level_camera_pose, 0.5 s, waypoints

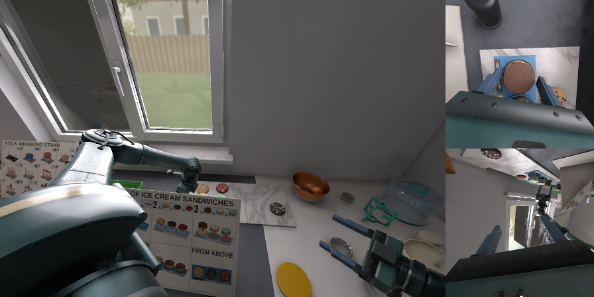R 302 406 241, -63 16 76, -70 30 -65, 80. L -188 561 510, -32 94 12, 33 0 94, 74. Base. Head 39 30. Camera 617, 0 50 87, 100 0 0
R575601310437516576430530435080 L453640377468594512533500594074 B500500500 E500500

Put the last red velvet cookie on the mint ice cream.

R575601310437515576430530435080 L469631385473594521560500580080
